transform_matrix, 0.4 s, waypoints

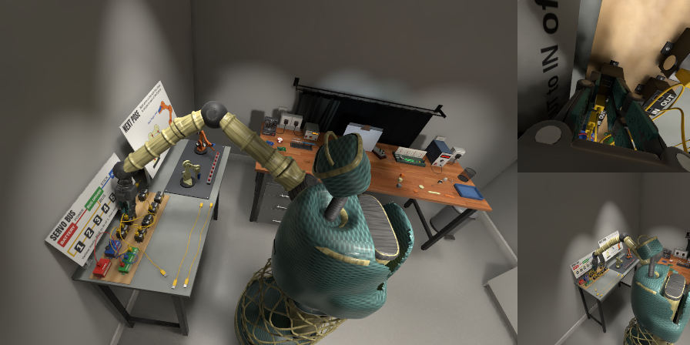R 892 -213 58, 2 28 -96, -100 8 1, 21. Base. Camera 402 508 1140, -10 -71 -70, -99 0 15
matrix: -0.077 -0.997 0.017 0.892 -0.955 0.079 0.285 -0.213 -0.285 0.006 -0.958 0.058; gripper: 0.021
base: 0.000 0.000 0.000

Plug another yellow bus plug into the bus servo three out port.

matrix: -0.179 -0.983 0.035 0.882 -0.961 0.183 0.208 -0.213 -0.211 0.004 -0.977 0.140
